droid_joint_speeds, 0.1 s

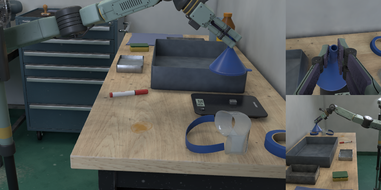R joints 78 104 72 33 112 60 -17, 149 -867 223, -9 -81 -58, -99 11 0, 16. Torso joints 618. Camera -896 -634 439, 93 3 -37, 4 -100 3

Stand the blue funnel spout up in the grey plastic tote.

[-0.06, 0.00, -0.01, 0.06, -0.01, 0.01, 0.00, 1.00, 0.000]
